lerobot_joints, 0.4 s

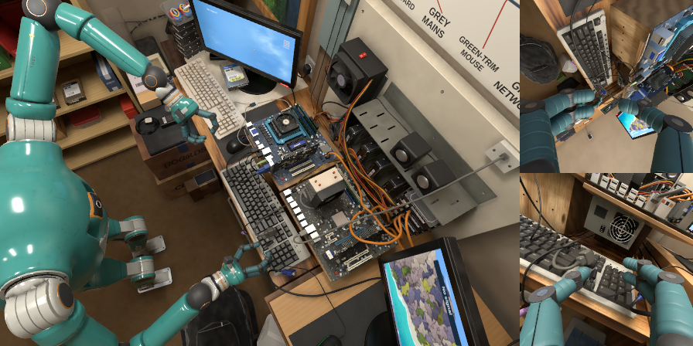R joints 24 35 1 116 26 -27 72, 601 -268 832, 95 27 -15, 31 -83 46, 46, tips 0 -32 145, 12 31 146, -12 31 147. L joints 167 74 -147 117 164 -12 172, 553 107 1002, 43 -64 -63, 81 -4 59, 30, tips 0 24 130, 12 -23 131, -12 -23 131. Torso joints 381. Base. Camera 530 -395 1776, 16 38 -91, 94 -34 2
{"right_j1.pos": 23.9, "right_j2.pos": 35.1, "right_j3.pos": 1.3, "right_j4.pos": 115.9, "right_j5.pos": 25.7, "right_j6.pos": -27.3, "right_j7.pos": 71.7, "right_grip.pos": 37, "right_thumb_x.pos": 0.0, "right_thumb_y.pos": -32.3, "right_thumb_z.pos": 145.4, "right_index_x.pos": 11.5, "right_index_y.pos": 31.2, "right_index_z.pos": 146.3, "right_middle_x.pos": -11.5, "right_middle_y.pos": 31.3, "right_middle_z.pos": 146.8, "left_j1.pos": 167.0, "left_j2.pos": 74.1, "left_j3.pos": -146.7, "left_j4.pos": 116.6, "left_j5.pos": 163.6, "left_j6.pos": -11.7, "left_j7.pos": 171.5, "left_grip.pos": 24, "left_thumb_x.pos": 0.0, "left_thumb_y.pos": 24.0, "left_thumb_z.pos": 129.8, "left_index_x.pos": 11.5, "left_index_y.pos": -22.8, "left_index_z.pos": 130.7, "left_middle_x.pos": -11.5, "left_middle_y.pos": -23.1, "left_middle_z.pos": 130.8, "t1.pos": 381.4, "forward.pos": 0.0, "left.pos": 0.0, "turn_left.pos": 0.0}

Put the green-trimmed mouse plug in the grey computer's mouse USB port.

{"right_j1.pos": 22.7, "right_j2.pos": 30.0, "right_j3.pos": 3.5, "right_j4.pos": 117.2, "right_j5.pos": 29.6, "right_j6.pos": -31.2, "right_j7.pos": 77.7, "right_grip.pos": 37, "right_thumb_x.pos": 0.0, "right_thumb_y.pos": -32.5, "right_thumb_z.pos": 145.4, "right_index_x.pos": 11.5, "right_index_y.pos": 31.4, "right_index_z.pos": 146.3, "right_middle_x.pos": -11.5, "right_middle_y.pos": 31.4, "right_middle_z.pos": 146.7, "left_j1.pos": 167.0, "left_j2.pos": 74.2, "left_j3.pos": -146.7, "left_j4.pos": 116.6, "left_j5.pos": 163.6, "left_j6.pos": -11.7, "left_j7.pos": 171.5, "left_grip.pos": 24, "left_thumb_x.pos": 0.0, "left_thumb_y.pos": 23.5, "left_thumb_z.pos": 129.7, "left_index_x.pos": 11.5, "left_index_y.pos": -22.4, "left_index_z.pos": 130.7, "left_middle_x.pos": -11.5, "left_middle_y.pos": -22.7, "left_middle_z.pos": 130.8, "t1.pos": 381.4, "forward.pos": -0.2, "left.pos": 0.0, "turn_left.pos": 0.0}
